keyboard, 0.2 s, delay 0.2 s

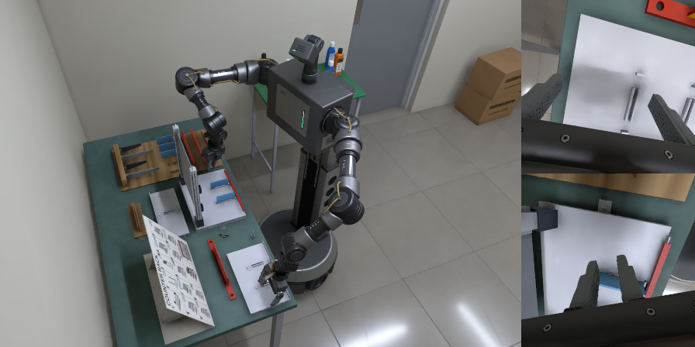R -205 1458 1468, -19 98 -2, 70 15 70, 24. L 70 1521 836, -29 96 -3, -37 -8 93, 110. Base. Camera 2428, 2 72 70, 100 -3 0

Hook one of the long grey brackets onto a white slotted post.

R> a42 w24 i2 q7 j4
